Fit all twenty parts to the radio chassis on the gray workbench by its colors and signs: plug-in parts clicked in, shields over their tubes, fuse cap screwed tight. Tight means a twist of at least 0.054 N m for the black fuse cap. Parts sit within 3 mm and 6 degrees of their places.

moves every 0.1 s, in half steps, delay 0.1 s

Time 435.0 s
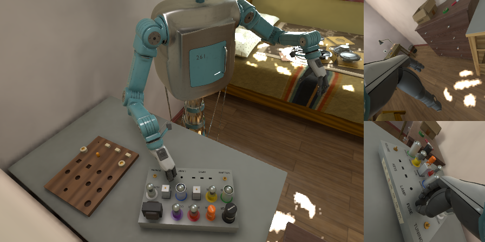C544 R482686365500600500540500408018t515529624i524562625m506563625e442653449 L655653462500600500454500589096t515512623i521394624m504394625e629625551

R502504501500608500500t501509498e560512493
R502502501500608500500t501509498i499496499m500496499e535498464
R500504500500608500500t502509498i499495499e538492446
R500502500499586502500e541492456
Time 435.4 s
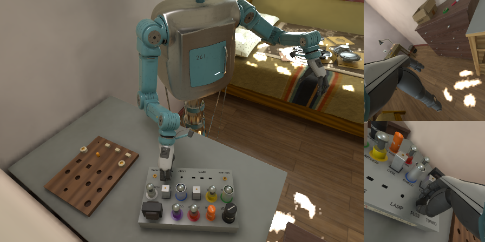C544 R482686365500600501456501410018t515531624i524563625m506563625e458656446 L655653461500600500454500589096t515512623i521394624m504394625e629625551

R502502501499544502500
Rt501508498i500496499
R500502500t501507498m500497499
Rt501506499i499496499
